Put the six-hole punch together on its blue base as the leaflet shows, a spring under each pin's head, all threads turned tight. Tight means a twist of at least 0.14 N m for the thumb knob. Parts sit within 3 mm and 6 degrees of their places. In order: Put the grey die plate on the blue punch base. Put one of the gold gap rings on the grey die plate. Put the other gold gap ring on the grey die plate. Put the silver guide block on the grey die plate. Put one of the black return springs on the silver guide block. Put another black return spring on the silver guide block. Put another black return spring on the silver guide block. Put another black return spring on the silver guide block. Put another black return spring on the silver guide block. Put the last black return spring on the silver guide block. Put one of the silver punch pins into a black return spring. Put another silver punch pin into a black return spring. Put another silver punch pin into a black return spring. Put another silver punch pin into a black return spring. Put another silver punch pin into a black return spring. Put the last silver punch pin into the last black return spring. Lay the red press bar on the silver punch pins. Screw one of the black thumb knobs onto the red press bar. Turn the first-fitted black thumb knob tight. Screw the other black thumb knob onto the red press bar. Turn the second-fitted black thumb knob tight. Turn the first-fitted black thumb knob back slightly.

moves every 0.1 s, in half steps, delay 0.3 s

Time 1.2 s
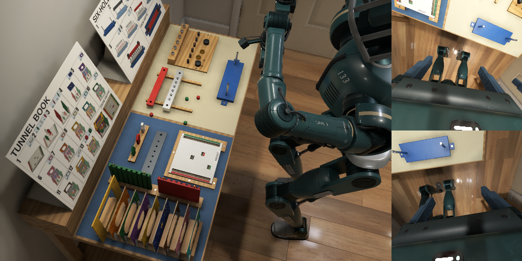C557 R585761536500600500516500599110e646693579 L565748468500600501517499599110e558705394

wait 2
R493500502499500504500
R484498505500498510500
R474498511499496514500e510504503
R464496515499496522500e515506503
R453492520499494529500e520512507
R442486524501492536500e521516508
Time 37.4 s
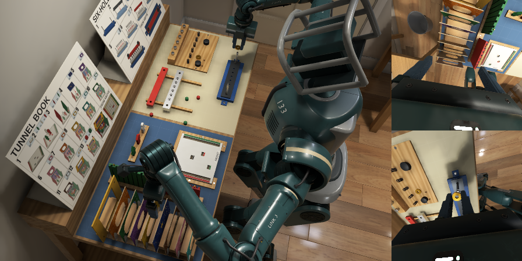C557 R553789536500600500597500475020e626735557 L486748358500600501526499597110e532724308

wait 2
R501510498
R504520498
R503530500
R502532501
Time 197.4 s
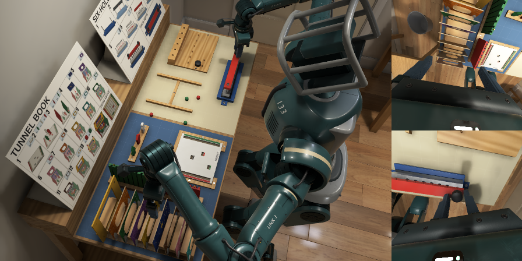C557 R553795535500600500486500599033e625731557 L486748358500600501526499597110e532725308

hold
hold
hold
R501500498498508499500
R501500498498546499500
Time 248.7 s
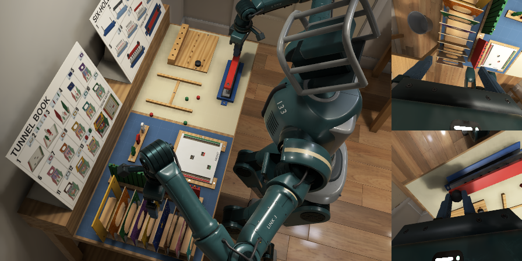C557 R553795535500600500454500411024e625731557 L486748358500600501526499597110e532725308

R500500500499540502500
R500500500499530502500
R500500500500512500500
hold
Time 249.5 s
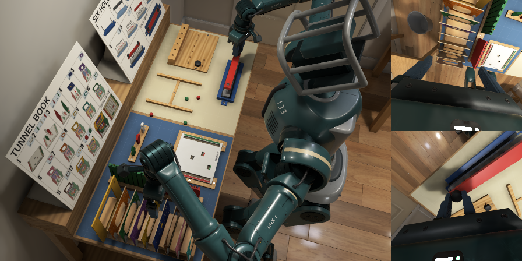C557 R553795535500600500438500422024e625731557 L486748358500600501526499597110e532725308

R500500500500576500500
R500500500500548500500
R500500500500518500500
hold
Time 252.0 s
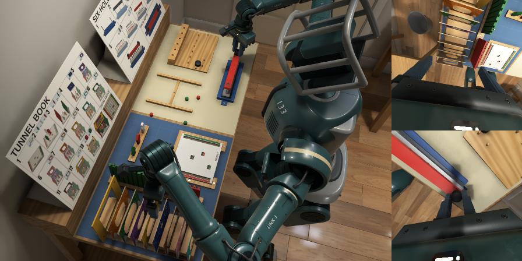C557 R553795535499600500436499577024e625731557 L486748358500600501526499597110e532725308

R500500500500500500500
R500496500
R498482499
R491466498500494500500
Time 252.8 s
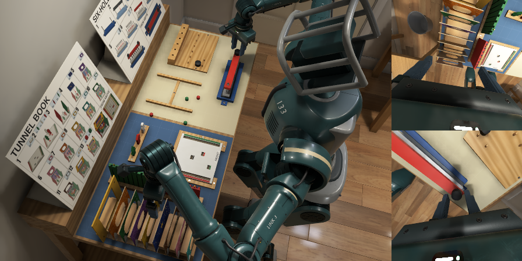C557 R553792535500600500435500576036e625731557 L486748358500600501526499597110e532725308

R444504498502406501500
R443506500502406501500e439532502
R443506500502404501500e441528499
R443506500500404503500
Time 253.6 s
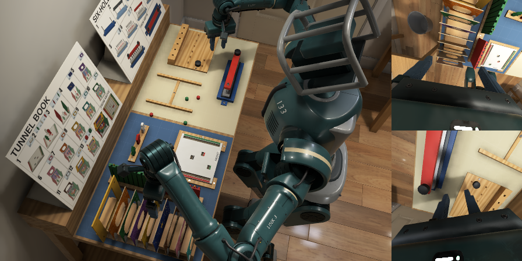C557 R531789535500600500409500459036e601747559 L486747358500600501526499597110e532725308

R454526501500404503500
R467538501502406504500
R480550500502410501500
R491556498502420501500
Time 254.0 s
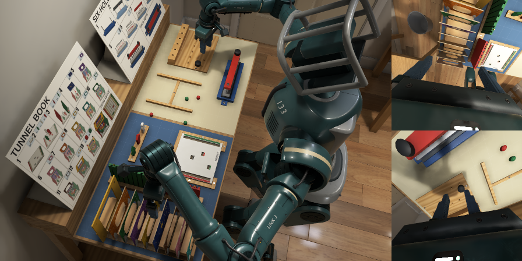C557 R519791535500600499456500410036e590751556 L486748358500600501526499597110e532725308

R497548500500450503500
R500536500
R500520500
R500508500
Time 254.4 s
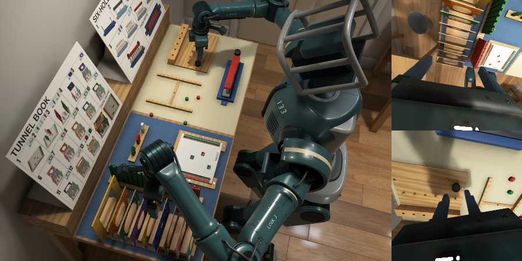C557 R514801535500600500518500402036e586754555 L486748358500600501526499597110e532725308

R500500500500500500500
hold
hold
hold
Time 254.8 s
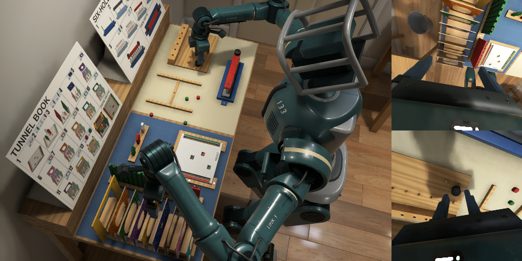C557 R514806535500600500527500404036e587756555 L486748358500600501526499597110e532725308

hold
R499510502500518500500
R498520503500536500500
R499530502500538500500
R500532500501530498500
R500528500500516500500
R500520500500506500500
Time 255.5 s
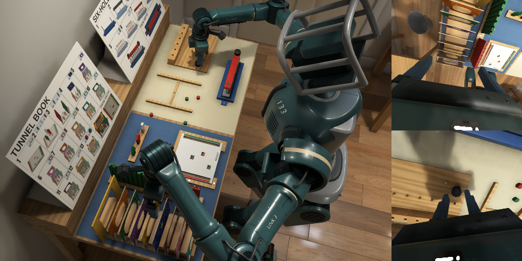C557 R514809535499600500511500401036e587757554 L486748358500600501526499597110e532725308

R500510503
hold
R500500500
hold
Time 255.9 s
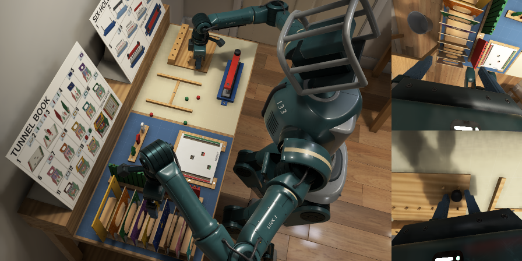C557 R514814535500600500500500400036e587759554 L486748358500600501526499597110e532725308

R500500500500500500463
hold
hold
hold
hold
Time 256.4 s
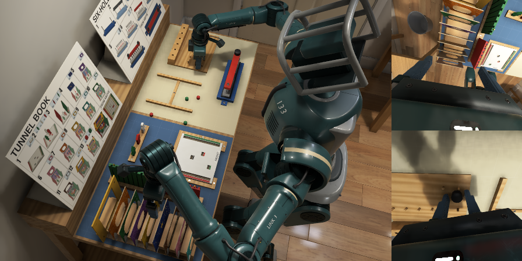C557 R514814535500600500500500400035e587759554 L486748358500600501526499597110e532725308

hold
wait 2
R500482500
R500460500
R500432500
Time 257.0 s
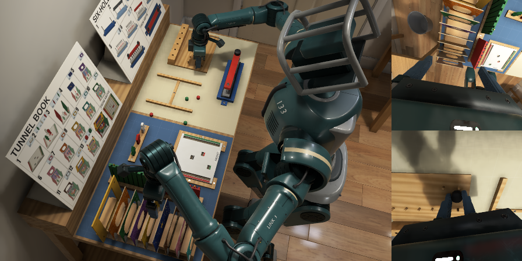C557 R514814535500600500500500400024e587759554 L486748358500600501526499597110e532725308

R501414498498496499500
R505414494500476500500
R509430487500454500500
R513452479500432500500
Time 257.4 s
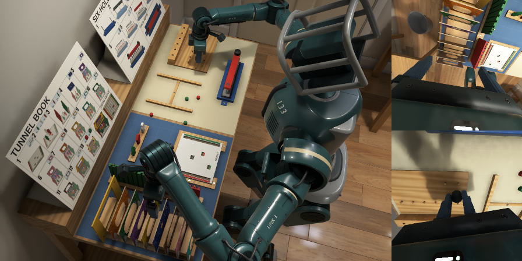C557 R514804535499600500501500400024e587756555 L486748358500600501526499597110e532725308

R517468473500416500500
R520484470500408500500
R521490465500406500500
R521494465500404500500e505490504
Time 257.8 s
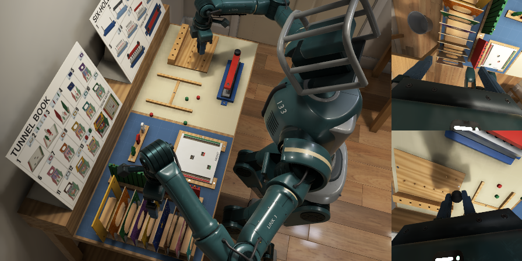C557 R516791532500600500538500407024e586752555 L486748358500600501526499597110e532725308

R522494464502406501500
R522494464499406502500
R521494465500406500500
R521494465500406500500
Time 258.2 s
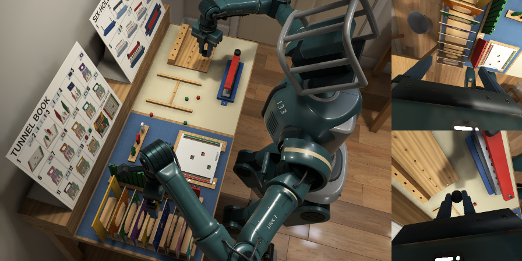C557 R520788525500600500588500452024e587750556 L486748358500600501526499597110e532725308

R522494464500406500500
R522496464500406500500
R521496465500406500500
R521494465500406500500
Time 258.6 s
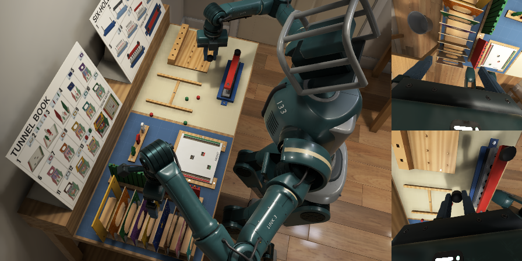C557 R525787518500600500598500518024e587750556 L486748358500600501526499597110e532725308

R521494465499406502500
R521494465499406502500
R522494464500406500500
R522494464502406501500e487496498
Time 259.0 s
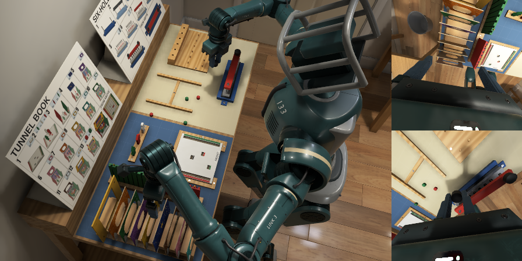C557 R529786510500600500565500576024e586750556 L486748358500600501526499597110e532725308

R521494465500408500500e487494498
R521494465500406500500e487488498
R522496464500406500500e487484501
R523500462499412502500
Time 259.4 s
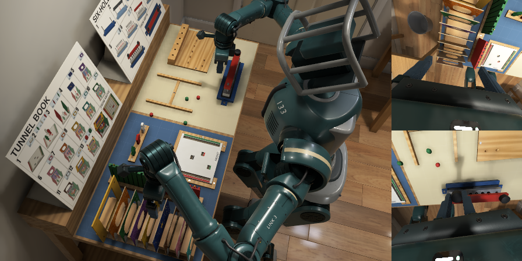C557 R534785503500600500502500600024e584750556 L486748358500600501526499597110e532725308

R521506465500424500500
R515516473500452500500
R509524484500482500500
R505518494
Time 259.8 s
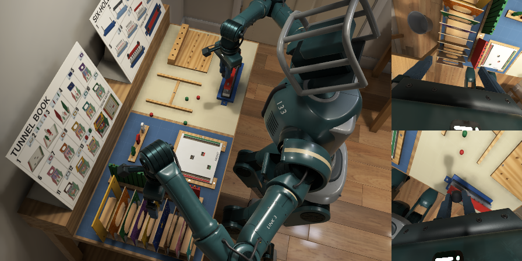C557 R538784495500600500441500581024e581747555 L486748358500600501526499597110e532726308

R502508497
R500500500500500500500
R500500500
hold
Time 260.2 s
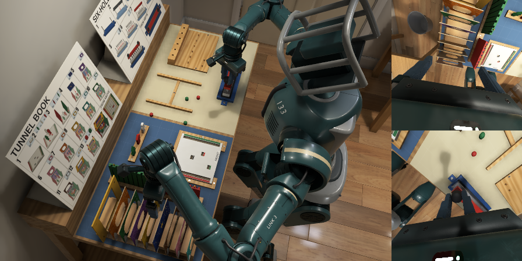C557 R540788492500600500430500571024e580750554 L486748358500600501526499597110e531725308

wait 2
R504506505
R509514512
R511522513
R508524509
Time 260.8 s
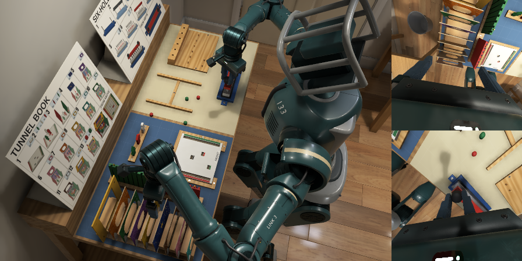C557 R540788493500600500430500571024e580750554 L486748358500600501526499597110e531725308

R504522505
R502518501
R500512500
hold
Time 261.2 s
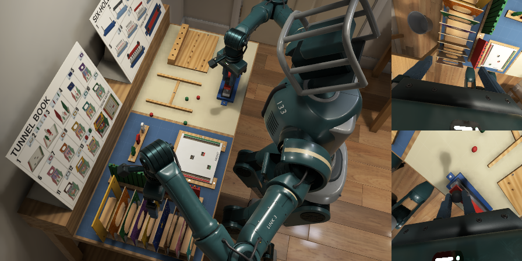C557 R542792494500600500430500571024e584750555 L486748358500600501526499597110e531725308

hold
R499504502500546500500
R499504502500592500500
R499502502501614498500
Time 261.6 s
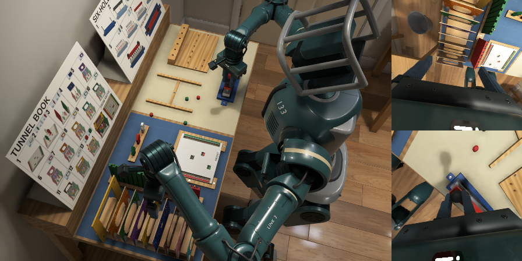C557 R542794494500600500430500571024e585751555 L486748358500600501526499597110e531725308

R499502502500616497500
R499502502498618499500
R499502502500618500500
R499502502500618500500
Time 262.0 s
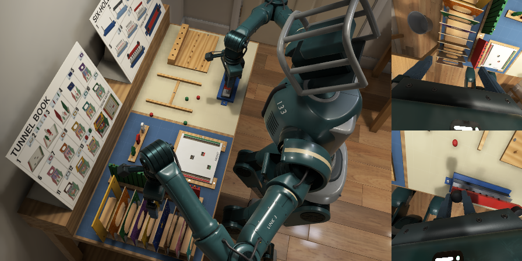C557 R542794494500600500484500599024e584752555 L486748358500600501526499597110e531725308

R499502502498616499500e503498500
R499502502500616497500
R499502502500616497500
R499502502501616498500
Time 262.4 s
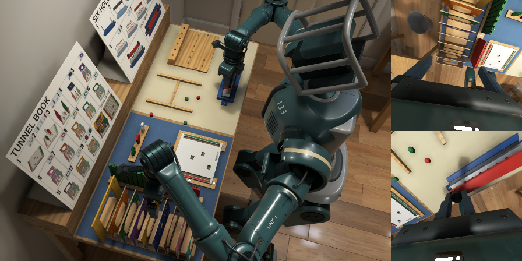C557 R542794494499600500563500578024e585753555 L486748358500600501526499597110e531725308

R499502502501616498500
R499502502501616498500
R499502502500616497500
R497502500500616497500
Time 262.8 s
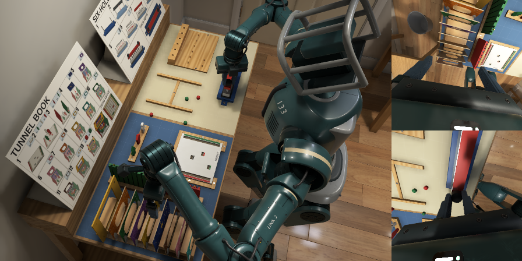C557 R542794494499600500600501506024e585753555 L486748358500600501526499597110e532725308

R497502500500616497500
R497502500500616497500
R497502500498616499500
R497502500498618499500
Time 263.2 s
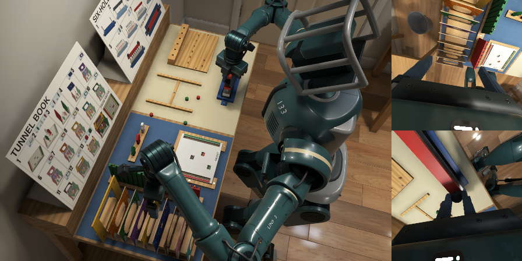C557 R542794494499600500572501431024e585755555 L486748358500600501526499597110e532725308

R497502500498616499500e502498501
R497502500498616499500
R499502502498616499500
R499500502500616500500
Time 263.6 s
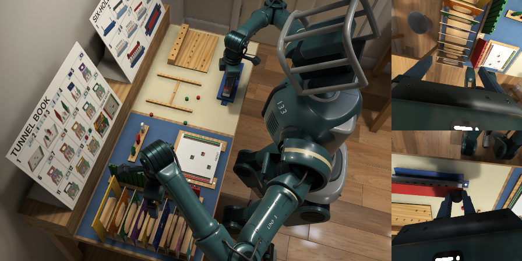C557 R542794494500600501487501401024e584756554 L486748358500600501526499597110e532725308

R499500502500618500500
R499498502500616500500
R499498502500616500500
R499496502501616498500
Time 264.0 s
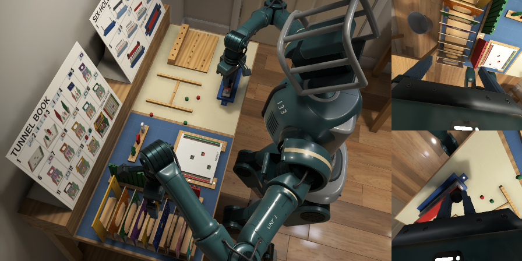C557 R542794494500600500424500435024e585756554 L486748358500600501526499597110e532725308

R499496502500608497500
R499496502498570499500
hold
R499496502501506498500
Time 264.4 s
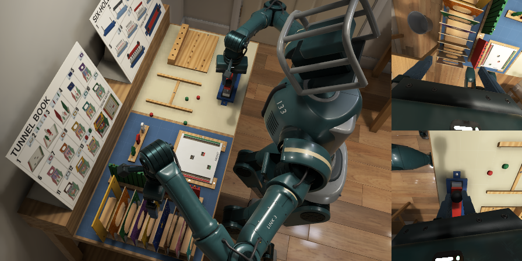C557 R542794494500600500401499512024e585758554 L486748358500600501526499597110e532725308

hold
hold
R499496502500500500510
R499496502500500500509
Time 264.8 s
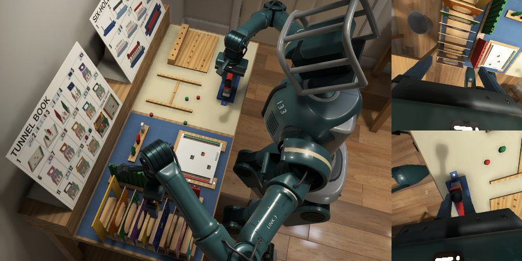C557 R542794494500600500406500533024e585758553 L486748358500600501526499597110e532725308

hold
hold
R501500498500490500500
R501500498500450500500
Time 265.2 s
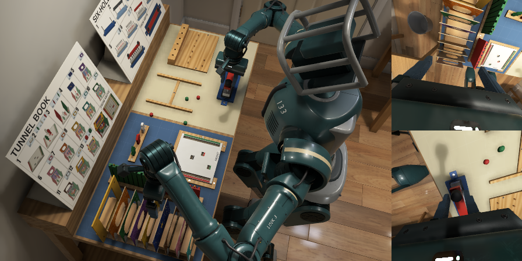C557 R542794494499600500406499533033e585758553 L486748358500600501526499597110e532725308

R500500500500406500500
R500500500500382500500
R500500500499376502500
R500500500499376502500e502488504
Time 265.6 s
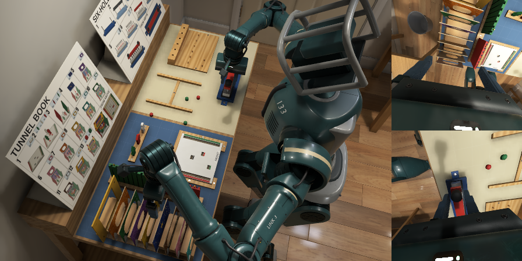C557 R542794494500600500400500510033e584758553 L486748358500600501526499597110e532725308

R500500500499374502500
R500500500502376501500
R500500500500376503500
R500500500499376502500
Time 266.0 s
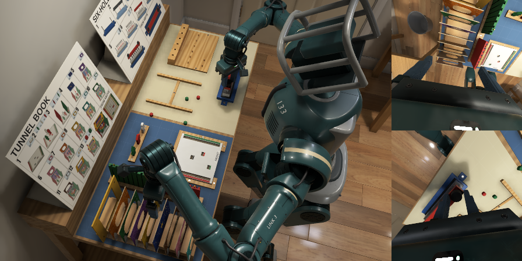C557 R542794494500600500430500429033e585757554 L486748358500600501526499597110e532725308

R500500500500376500500
R500500500502376501500
R500500500499374502500
R500500500499376502500e502490501
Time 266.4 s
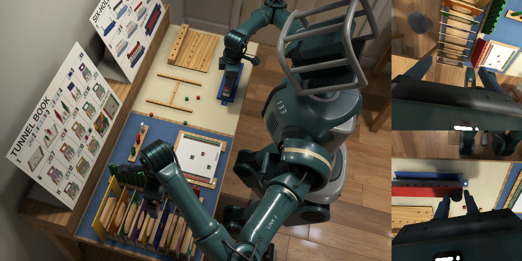C557 R542794494500600500512500401033e585756554 L486748358500600501526499597110e532725308

R500502500499376502500
R500502500500376503500
R500500500499376502500
R500498500500376500500
